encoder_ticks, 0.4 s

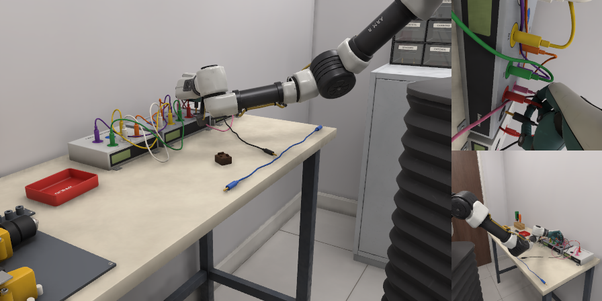R joints 16 40 61 -35 -74 23, 346 -724 87, -62 -65 -44, 71 -71 5, 0, tips 16 35 106, 19 55 109, 7 46 63, -10 43 56, -22 42 51. Torso joints 362. Base. Camera 871 495 390, -43 -84 -33, -89 46 -1
2227,2500,2739,1654,1207,2309,0,16,35,106,19,55,109,7,46,63,-10,43,56,-22,42,51,362,0,0,2048

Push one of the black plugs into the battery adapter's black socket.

2206,2516,2749,1637,1217,2362,0,18,42,103,20,47,105,7,46,62,-11,43,56,-22,42,51,362,0,0,2048
